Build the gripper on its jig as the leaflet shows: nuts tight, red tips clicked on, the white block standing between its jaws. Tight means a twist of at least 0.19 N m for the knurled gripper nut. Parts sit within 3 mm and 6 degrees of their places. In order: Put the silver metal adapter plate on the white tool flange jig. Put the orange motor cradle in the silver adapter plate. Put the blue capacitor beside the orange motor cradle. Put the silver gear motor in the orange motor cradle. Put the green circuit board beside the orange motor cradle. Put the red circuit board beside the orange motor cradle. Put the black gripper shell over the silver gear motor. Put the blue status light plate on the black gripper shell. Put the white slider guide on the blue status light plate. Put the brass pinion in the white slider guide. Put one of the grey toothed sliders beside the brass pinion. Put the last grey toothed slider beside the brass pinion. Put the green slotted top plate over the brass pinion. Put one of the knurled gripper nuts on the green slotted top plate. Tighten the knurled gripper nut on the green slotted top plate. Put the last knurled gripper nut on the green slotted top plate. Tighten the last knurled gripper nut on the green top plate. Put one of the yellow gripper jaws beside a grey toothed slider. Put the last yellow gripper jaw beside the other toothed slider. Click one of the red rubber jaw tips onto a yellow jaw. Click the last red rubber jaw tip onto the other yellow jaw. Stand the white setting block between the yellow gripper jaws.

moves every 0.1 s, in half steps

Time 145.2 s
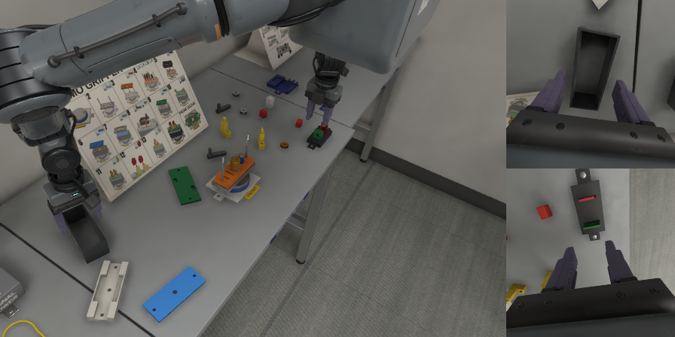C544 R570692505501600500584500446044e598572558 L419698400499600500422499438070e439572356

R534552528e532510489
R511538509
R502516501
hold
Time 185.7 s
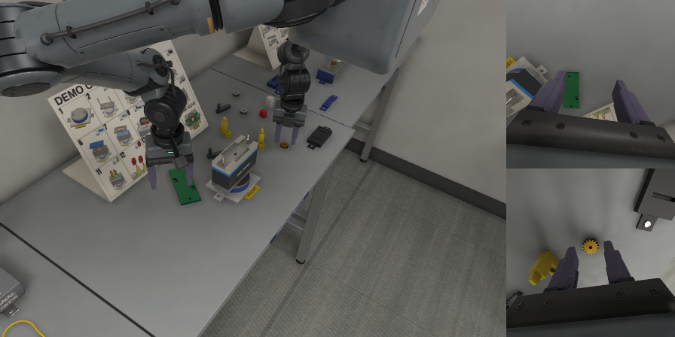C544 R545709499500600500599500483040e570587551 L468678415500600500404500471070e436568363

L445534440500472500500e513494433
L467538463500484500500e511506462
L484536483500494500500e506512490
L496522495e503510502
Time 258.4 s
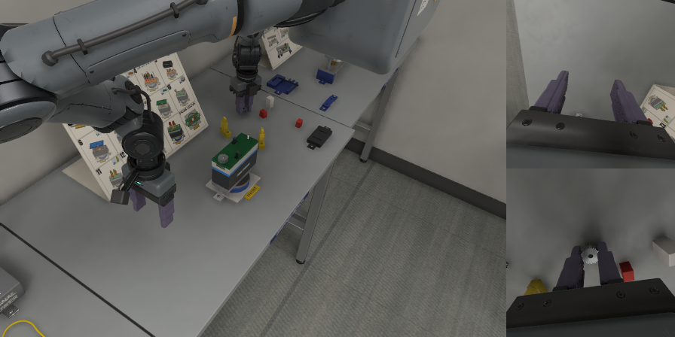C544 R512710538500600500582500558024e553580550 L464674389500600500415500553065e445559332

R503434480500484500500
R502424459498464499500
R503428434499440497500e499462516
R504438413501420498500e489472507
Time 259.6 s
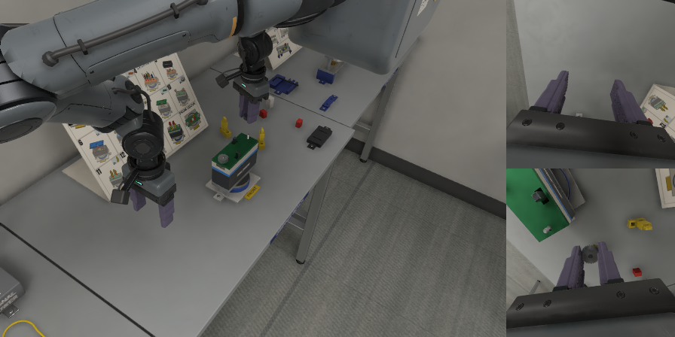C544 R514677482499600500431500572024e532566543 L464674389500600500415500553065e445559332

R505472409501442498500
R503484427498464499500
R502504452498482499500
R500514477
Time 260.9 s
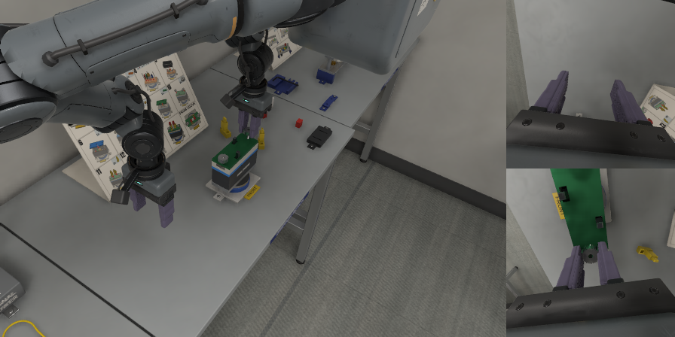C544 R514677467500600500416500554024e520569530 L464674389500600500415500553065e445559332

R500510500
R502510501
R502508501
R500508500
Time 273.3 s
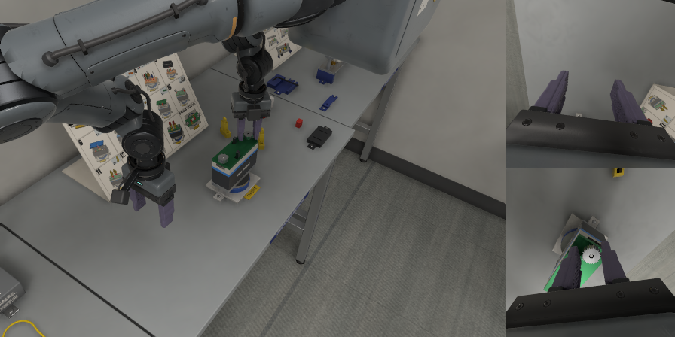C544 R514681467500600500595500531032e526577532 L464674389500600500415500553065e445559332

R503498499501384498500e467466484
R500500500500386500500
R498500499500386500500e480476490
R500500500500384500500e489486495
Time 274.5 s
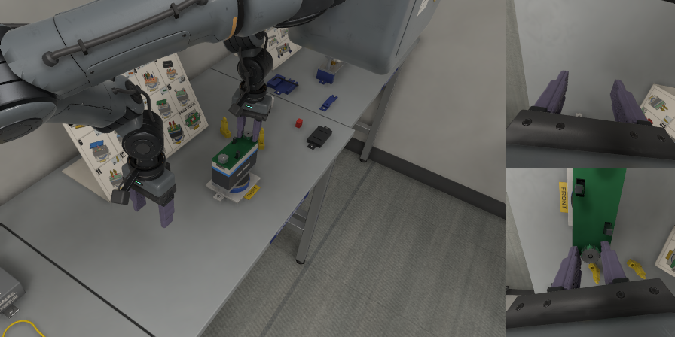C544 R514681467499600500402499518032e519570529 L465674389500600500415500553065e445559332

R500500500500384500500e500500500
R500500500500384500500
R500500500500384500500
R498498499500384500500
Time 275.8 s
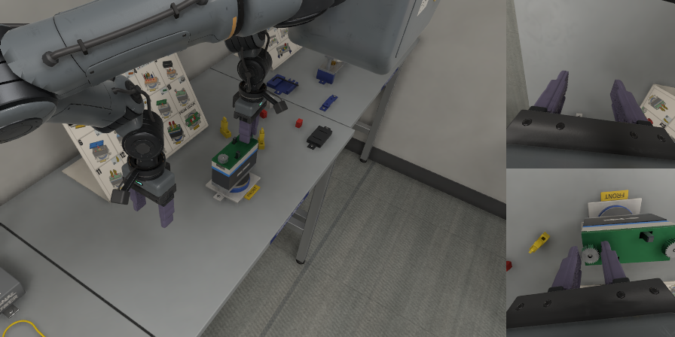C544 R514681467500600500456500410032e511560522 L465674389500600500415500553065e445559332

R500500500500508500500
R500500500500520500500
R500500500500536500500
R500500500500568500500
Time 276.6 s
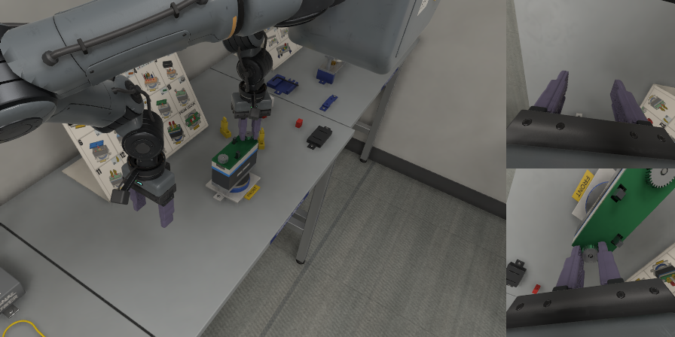C544 R514681467500600500401500486024e521572530 L465674389500600500415500553065e445559332

R500500500500616500500
R500500500500616500500
R500500500500616500500
R500500500500616500500
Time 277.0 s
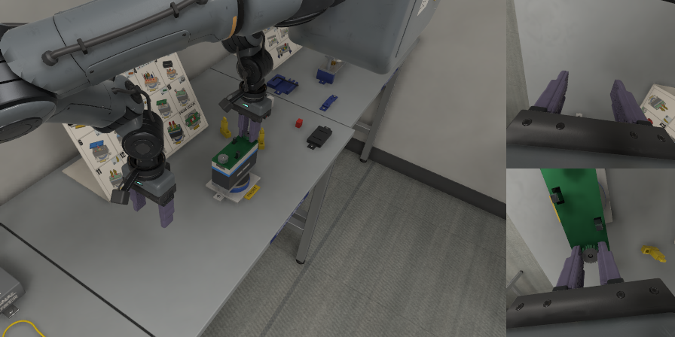C544 R514681467500600500426500568024e528580533 L464674389500600500415500553065e445559332

R500500500500614500500e518522502
R500500500500614500500
R500500500500616500500
R500500500500616500500
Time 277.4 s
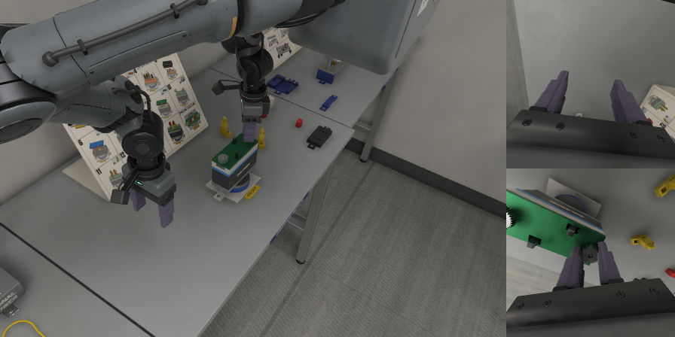C544 R514681467500600500505500600024e534586534 L464674389500600500415500553065e445559332

R500500500500616500500e517520499
R500500500500616500500e508510498
R500500500500616500500e498500499
R500500500500616500500e494494499
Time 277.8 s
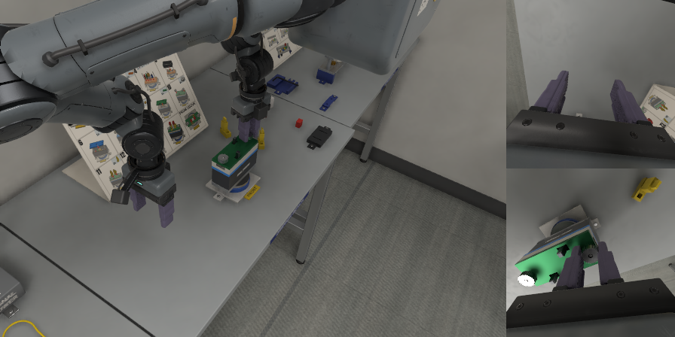C544 R514681467500600500581500559024e536588534 L464674389500600500415500553065e445559332

R500500500500614500500e498500499
R500500500500614500500e503502499
R500500500500616500500e503502499
R500500500500616500500e503502499
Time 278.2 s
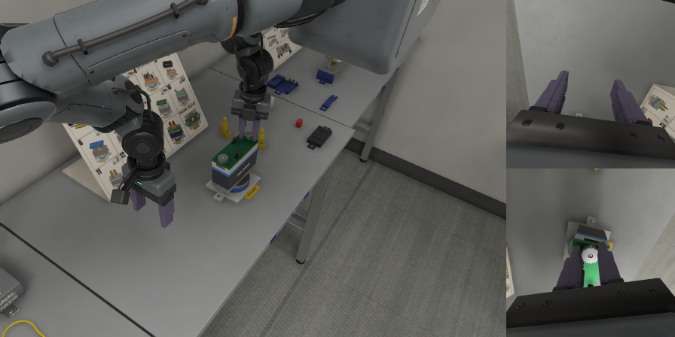C544 R514681467500600500597500475024e536588534 L464674389500600500415500553065e445559332

R500500500500616500500e502502501
R500500500500616500500e502502501
R500500500500616500500e502502501
R500500500500616500500
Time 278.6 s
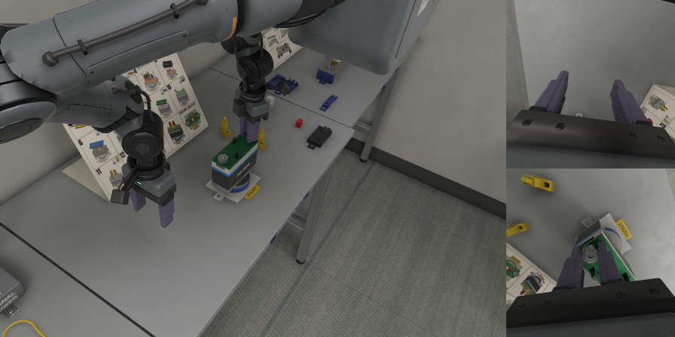C544 R514681467500600500542500409024e537589534 L464674389500600500415500553065e445559332

R500500500500616500500e523522498
R500500500500616500500
R500500500500608500500
R500500500500566500500
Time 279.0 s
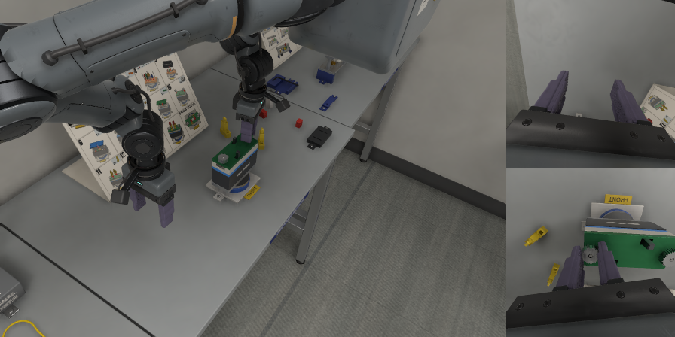C544 R514681467500600500459500409024e542594533 L464674389500600500415500553065e445559332

R500500500500522500500
hold
hold
R500500500500498500510
R500500500500494500508
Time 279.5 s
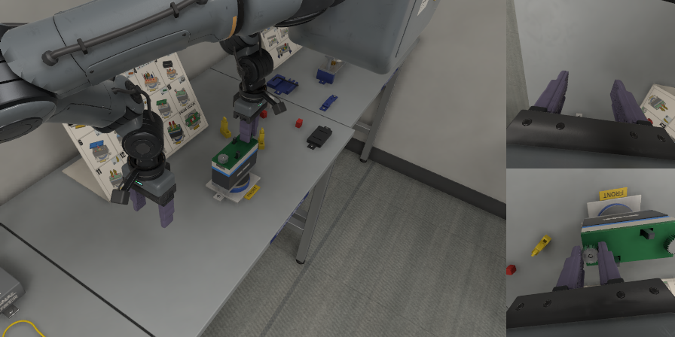C544 R514681467500600500451500413024e543595533 L464674389500600500415500553065e445559332

R500500500500482500500e491492504
R500500500500464500500
R500500500500430500500
R500500500500400500500
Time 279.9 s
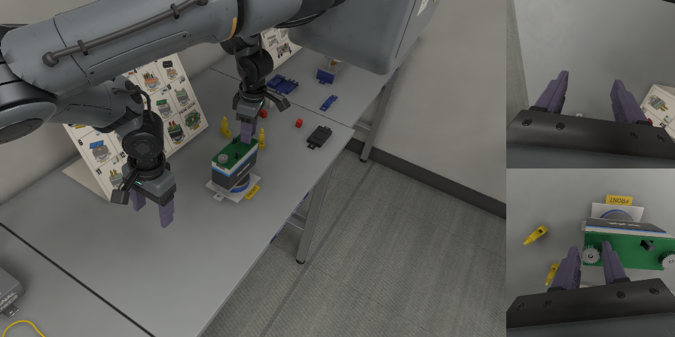C544 R514681467500600500480500402032e540593533 L464674389500600500415500553065e445559332

R500500500500388500500e474472505
R500498500500384500500
R500498500498384499500
R500500500498384499500e472470499
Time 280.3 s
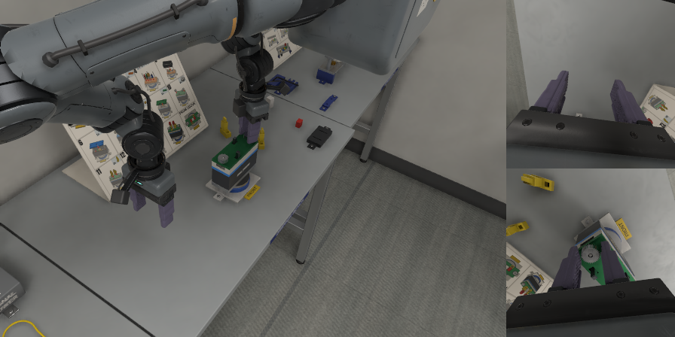C544 R514681467500600500562500421032e535587534 L464674389500600500415500553065e445559332

R500500500500386500500
R498500499500386500500
R500500500500384500500e468466492
R500500500500384500500
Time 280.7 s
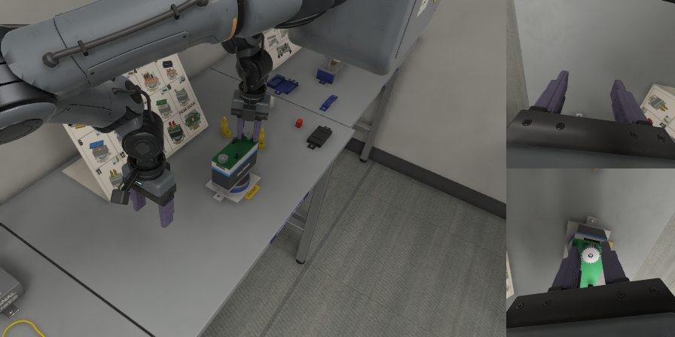C544 R514681467500600500600500497032e528580533 L465674389500600500415500553065e445559332

R500500500500386500500
R500500500500386500500e470464488
R500498500500384500500
R500498500500384500500
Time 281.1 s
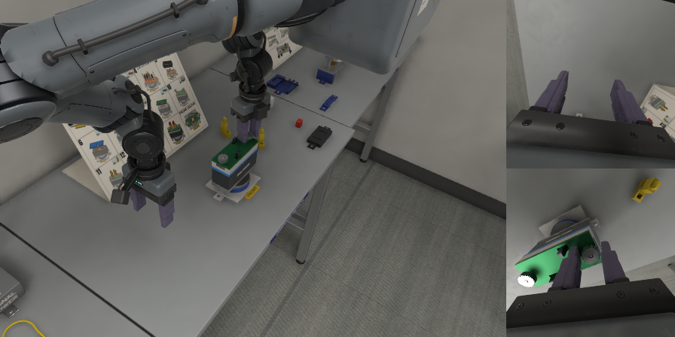C544 R514681467500600500565500576032e521572530 L464674389500600500415500553065e445559332

R500500500500386500500e487484494
R500500500500386500500e499498502
R502500501500384500500e499498502
R500500500500384500500e501500503
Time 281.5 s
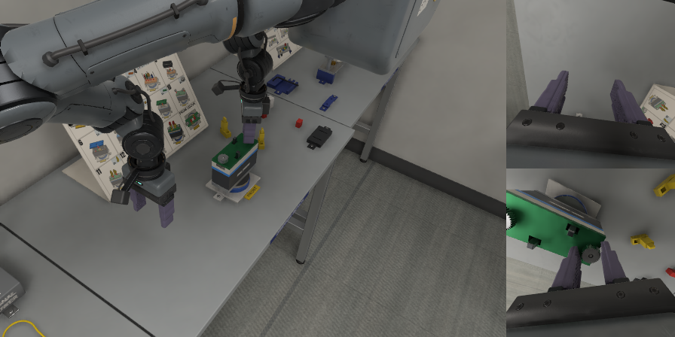C544 R514681467500600501483499599032e519570529 L465674389500600500415500553065e445559332

R498500499500386500500e500500500
R500500500500386500500e497494498
R500500500500384500500e500498500
R500500500500384500500e500498500
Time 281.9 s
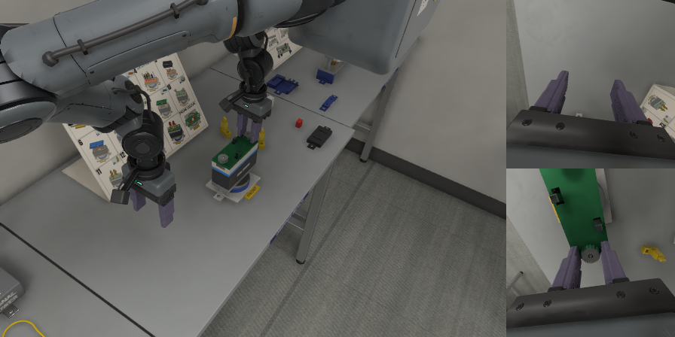C544 R514681467499600500413499550032e519570529 L464674389500600500415500553065e445559332

R500500500500384500500e500498500
R500500500500384500500e503504502
R500500500500386500500e495494497
R500500500501386498500
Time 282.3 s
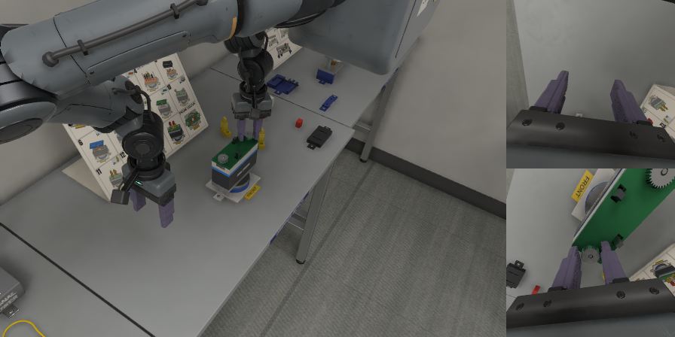C544 R514681467499600500406499465032e518569529 L465674389500600500415500553065e445559332

R497500501500384500500
R499500502500392500500e467458473
R502500501500434500500
R500500500500478500500
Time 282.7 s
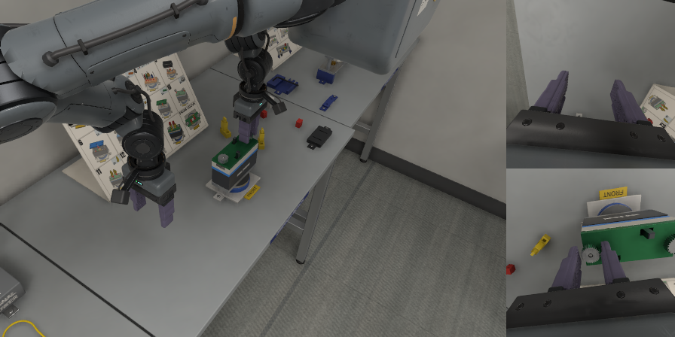C544 R514681467499600500453500412032e512562524 L464674389500600500415500553065e445559332

hold
hold
R500500500500502500486
R501500498500506500500
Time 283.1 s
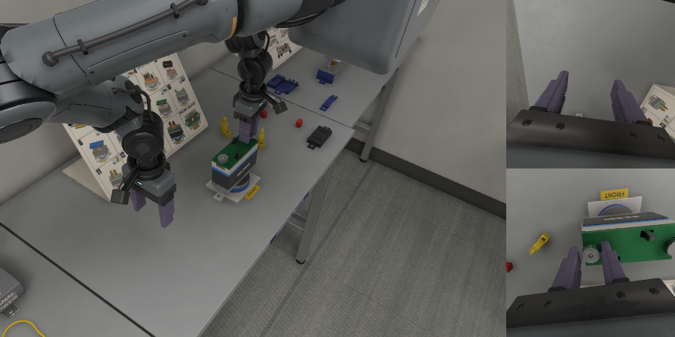C544 R514681467499600500453500412032e512562524 L464674389500600500415500553065e445559332

R501500498500518500500
R500500500500536500500
R500500500500570500500
R500500500498600499500
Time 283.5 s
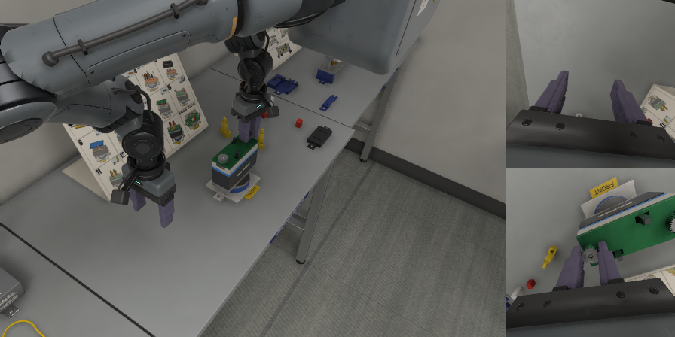C544 R514681467500600500422500437025e515565526 L464674389500600500415500553065e445559332

R500500500500612500500
R500500500500616500500
R500500500500616500492
R500500500500616500500
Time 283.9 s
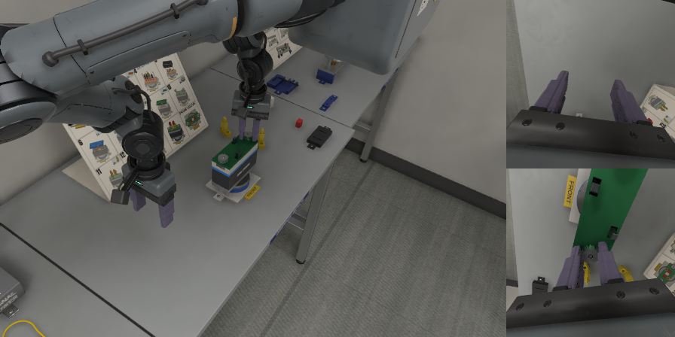C544 R514681467500600500402500520025e522573530 L464674389500600500415500553065e445559332

R500500500500616500500e528530512
R500500500500616500500
R500500500500616500500
R500500500500614500500
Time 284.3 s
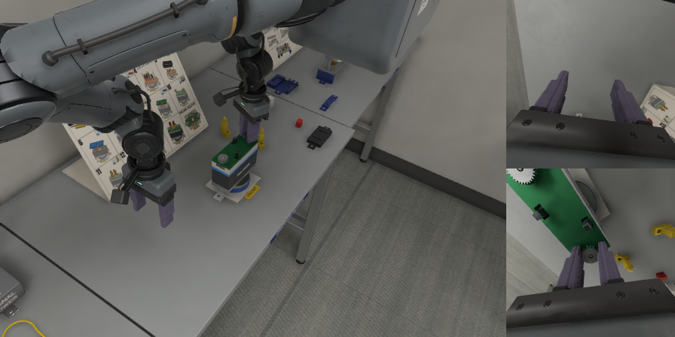C544 R514681467500600500454500589025e528580533 L464674389500600500415500553065e445559332

R500500500500614500500
R500500500500616500500
R500500500500616500500
R500500500500616500500e522524499
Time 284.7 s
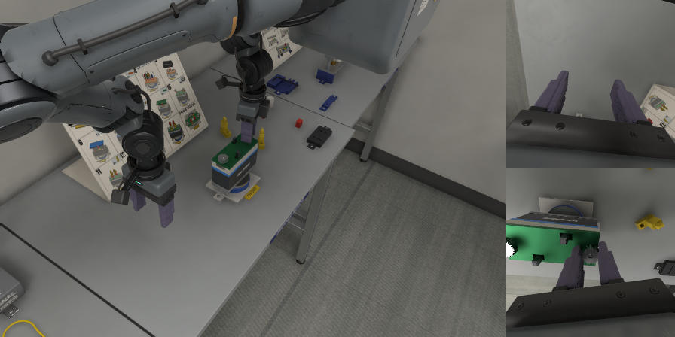C544 R514681467500600500539500592025e535587534 L465674389500600500415500553065e445559332

R500500500500616500500e504506500
R500500500500616500500e503504499
R500500500500614500500e499500497
R500500500500616500500e504504498
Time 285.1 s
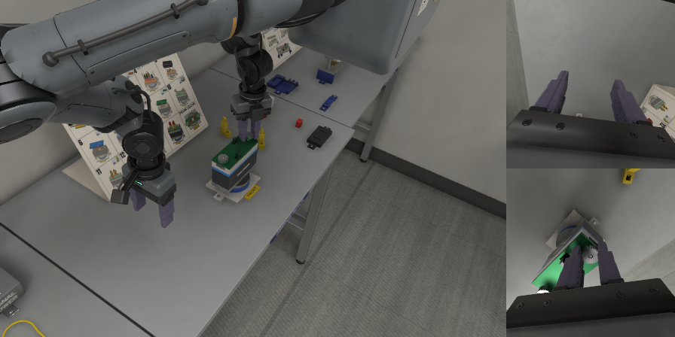C544 R514681467500600500596500529025e536589534 L464674389500600500415500553065e445559332

R500500500500616500500e498500499
R500500500500616500500e498500499
R500500500500616500500e497498498
R500500500500616500500e501500498
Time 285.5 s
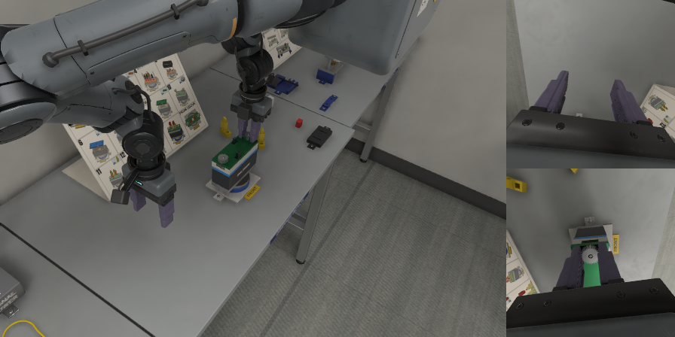C544 R514681467500600500583500444025e537589534 L464674389500600500415500553065e445559332

R500500500500616500500e501502498
R498500499500616500500e504504498
R498500499500614500500e501502498
R498500499500616500500
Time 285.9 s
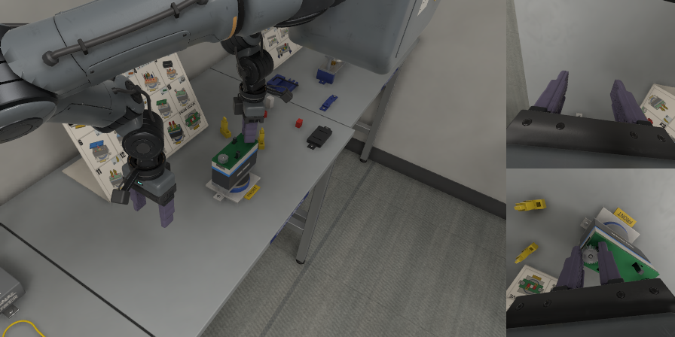C544 R514681467500600500509500400025e537589534 L465674389500600500415500553065e445559332

R498500499500616500500e518522497
R501500498500608500500e532534494
R500500500500566500500
R500500500500522500500
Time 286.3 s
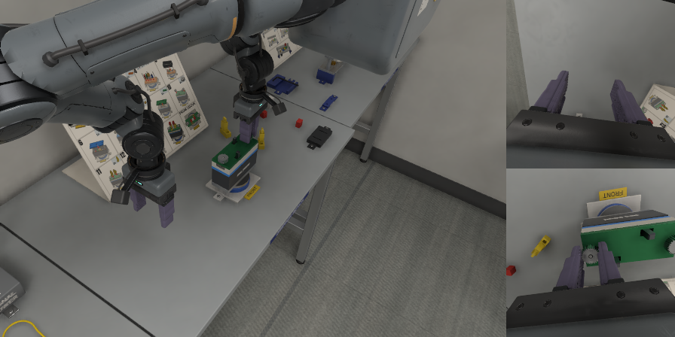C544 R514682467500600500449500414025e542595533 L465674389500600500415500553065e445559332

hold
hold
R500500500500498500510
R500498500500494500507
R500498500500482500500
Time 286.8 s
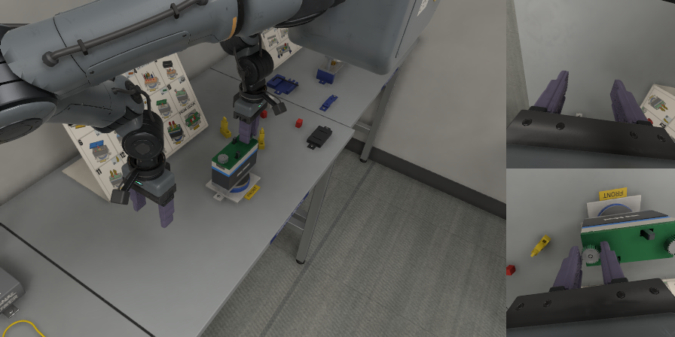C544 R514681467500600500452500412035e542595533 L464674389500600500415500553065e445559332

R500500500500464500500
R500500500500436500500e476476504
R500500500500410500500e461460506
R499500502500398500500
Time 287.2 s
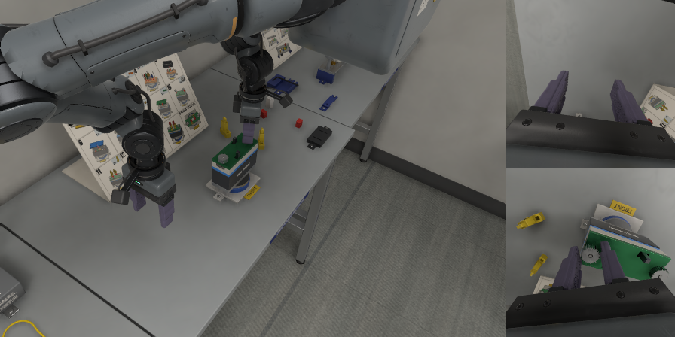C544 R514681467500600500505500400032e538590534 L464674389500600500415500553065e445559332

R500500500500396500500
R501500498500396500500e472470499
R500500500500396500500
R499498502501398498500
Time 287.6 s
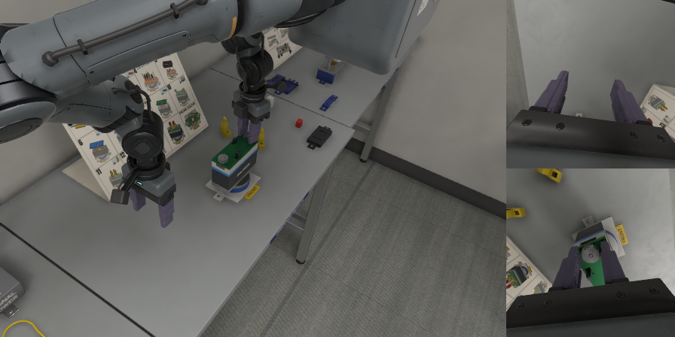C544 R514681467500600500575500434032e532584534 L464674389500600500415500553065e445559332

R502500501501398498500e483484497
R500500500500396500500
R500500500500396500500
R498500499500396500500e472470492
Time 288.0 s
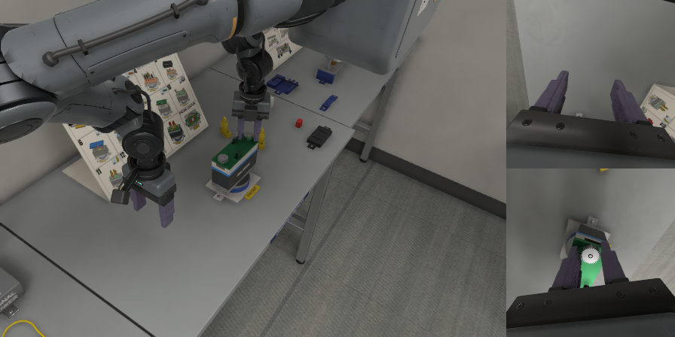C544 R514681467500600500600500506032e527579533 L465674389500600500415500553065e445559332

R500500500500396500500
R500498500500396500500
R500500500500398500500e471466487
R500500500500398500500
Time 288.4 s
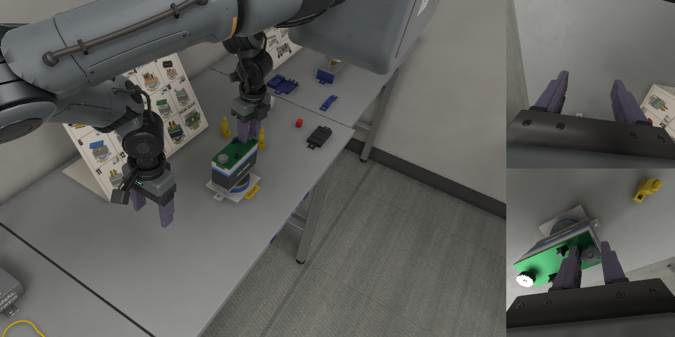C544 R514682467500600500566500575032e521572530 L464674389500600500415500553065e445559332

R500500500500404500500e489486495
R500500500498440499500
hold
R499498502500498500500e505504503
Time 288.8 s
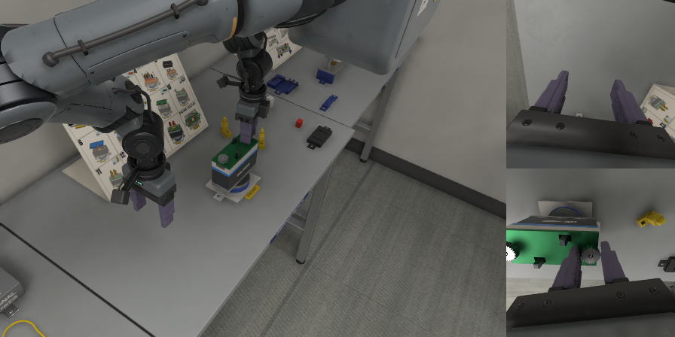C544 R514681467500600500534500594032e519570529 L464674389500600500415500553065e445559332

hold
hold
R500500500500502500487
R500500500500506500500
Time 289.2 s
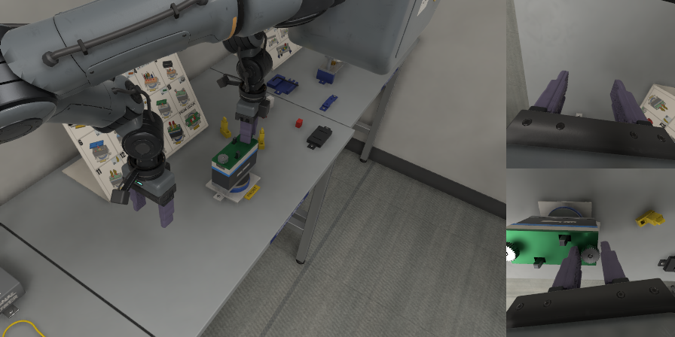C544 R514681467500600500535500594032e520571530 L464674389500600500415500553065e445559332

R500500500500518500500
R500500500500536500500
R500500500500570500500
R500500500500600500500
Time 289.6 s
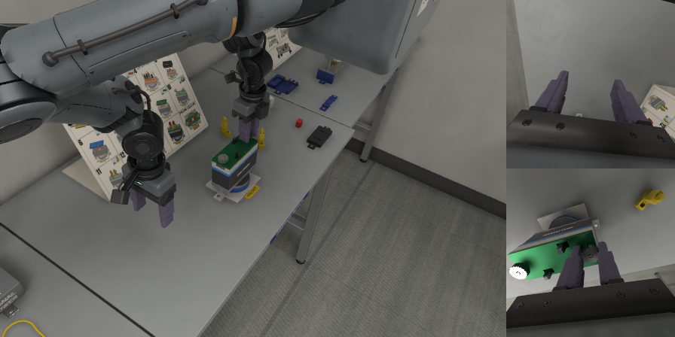C544 R514681467500600500569500572024e523574531 L464674389500600500415500553065e445559332

R500500500500614500492e527532510
R500500500500618500500
R500500500501616498500
R500500500500616500500
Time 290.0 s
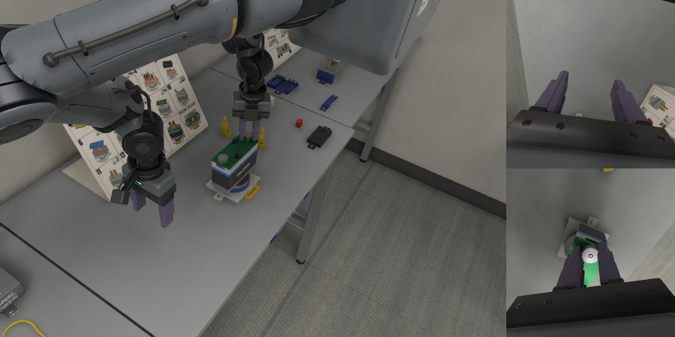C544 R514681467500600500600500492024e530582533 L464674389500600500415500553065e445559332

R500502500500616500500e527528502
R500500500500616500500
R500500500500618500500
R500502500500618500500e522522499
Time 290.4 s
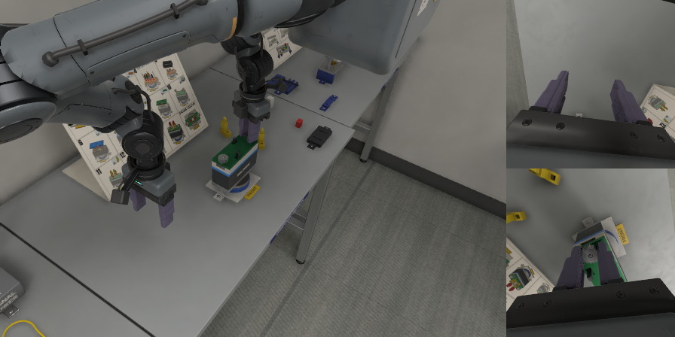C544 R514681467500600500556500417024e536588534 L465674389500600500415500553065e445559332

R500502500500616500500e507506500
R500502500500610500500
R498502499500570500500e509510501
hold
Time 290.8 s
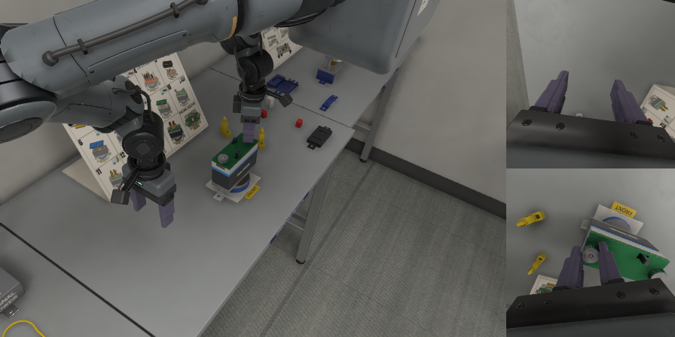C544 R514681467500600500497500400025e538590534 L465674389500600500415500553065e445559332

R500500500
R500500500500502500500
hold
hold
R500500500500518500500
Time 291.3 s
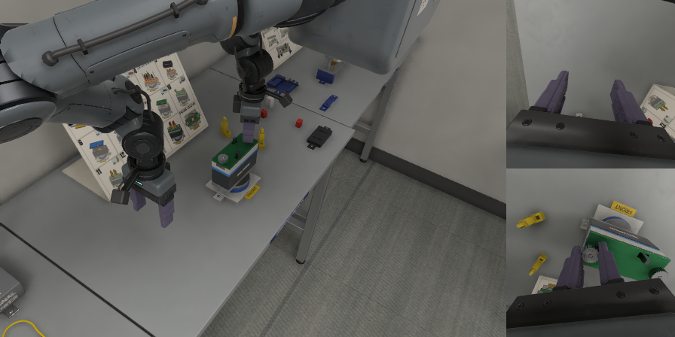C544 R514681467500600500495500400025e538590534 L464674389500600500415500553065e445559332

R500500500500536500500
R500500500500542500500
R500500500500540500500
R500500500500524500500
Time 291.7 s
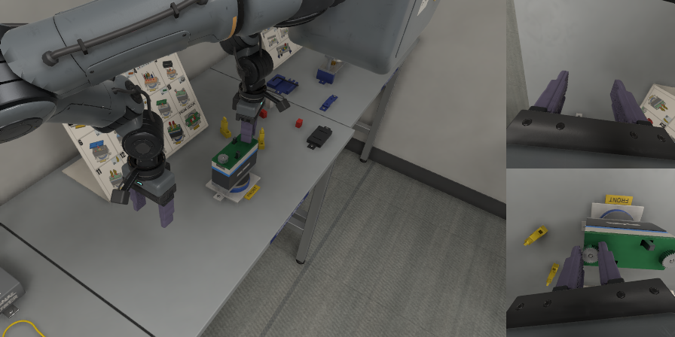C544 R514681467500600500467500405025e540593533 L464674389500600500415500553065e445559332

hold
hold
R500502500500502500511
hold
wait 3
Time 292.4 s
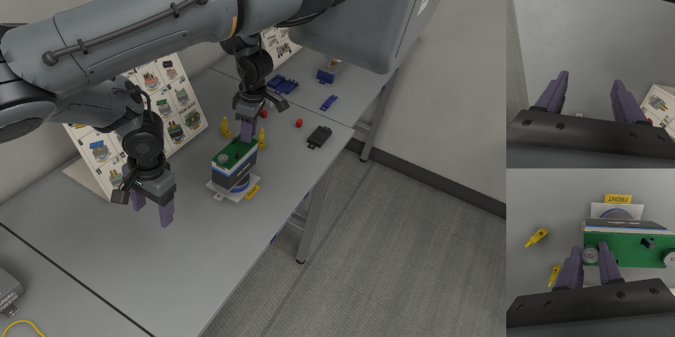C544 R514681467500600500466500406033e540593533 L464674389500600500415500553065e445559332

hold
R500496500
R498476503e484476511
R494460513500496500500e473454521
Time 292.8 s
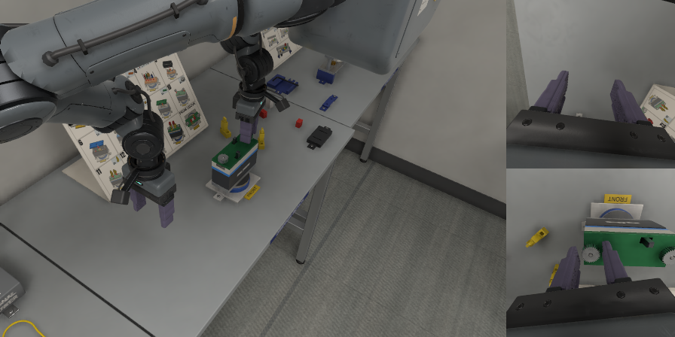C544 R514680468500600500466500406035e539591534 L465674389500600500415500553065e445559332

R484466537500482500500e490452531
R475484562500466500500e512458541
R466510585500448500500e526464545
R460532600500434500500e529468541
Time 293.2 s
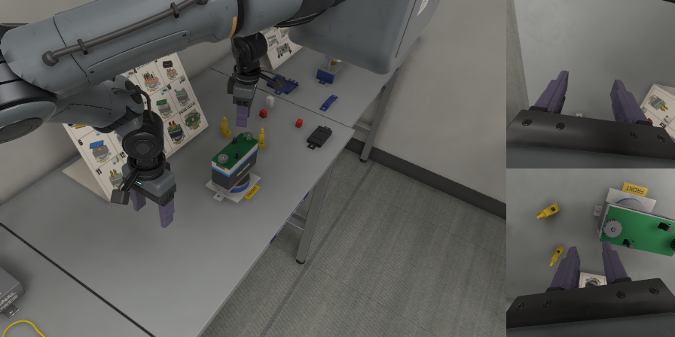C544 R509676480500600500490500401035e540581542 L465674389500600500415500553065e445559332

R456540605498428499500e528474534
R455542606500428500500e523482524
R461548598500432500500e512488512
R466554585500442500500e499494502
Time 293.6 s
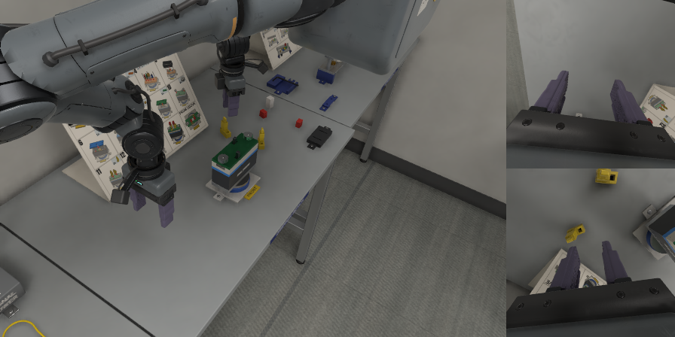C544 R500686503501600500542499409035e544577547 L464674389500600500415500553065e445559332

R477554552499464502500
R491546523499484502500
R500528504
R499508502502500501500
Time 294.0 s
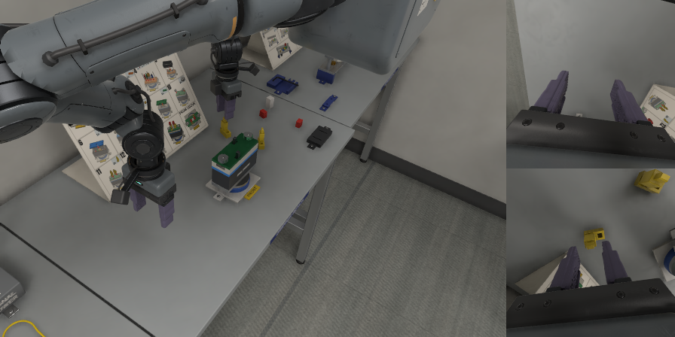C544 R497696511500600499557499418035e544579545 L465674389500600500415500553065e445559332

hold
hold
R501516498500498500500
R501534498
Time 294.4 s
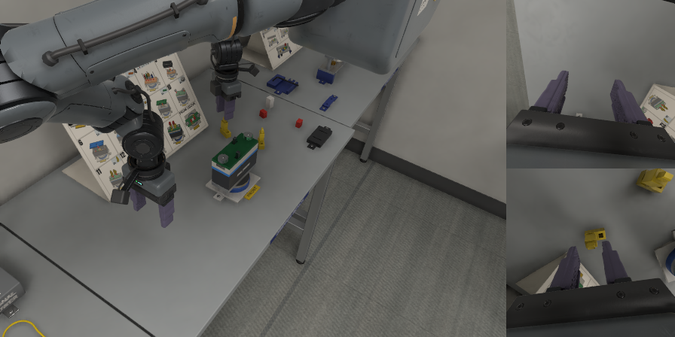C544 R497697511500600500557500418035e543580545 L464674389500600500415500553065e445559332

R502546497
R500548500
R500538500
R500524500
